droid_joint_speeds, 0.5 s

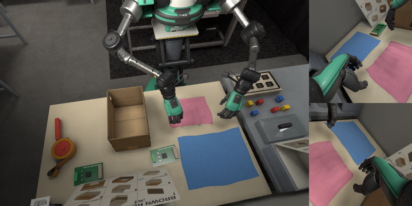R joints 69 39 -68 85 60 -67 24, 582 -139 926, -15 -3 -99, 93 34 -15, 49, tips 15 15 124, 21 79 125, 4 79 125, -12 80 121, -28 82 109. L joints 63 33 -59 75 68 -65 13, 593 113 918, -22 -14 -97, -90 42 15, 48, tips 15 -15 124, 21 -79 125, 4 -79 125, -13 -79 122, -27 -81 109. Torso joints 298. Base. Camera 964 -307 1711, -50 9 -86, 17 99 0

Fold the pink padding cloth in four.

[-0.10, 0.31, 0.08, 0.44, 0.07, 0.18, -0.21, 0.40, 0.000, -0.006, 0.000, -0.001, 0.007, 0.000, 0.000, 0.007, 0.000, 0.000, 0.006, 0.000, 0.000, 0.007, -0.001, 0.00, 0.13, 0.01, 0.18, 0.06, 0.09, -0.52, 0.40, 0.000, 0.006, 0.000, 0.000, -0.006, 0.000, 0.000, -0.006, 0.000, 0.000, -0.006, 0.000, 0.000, -0.005, 0.000, 0.000, 0.000, 0.000, 0.000]
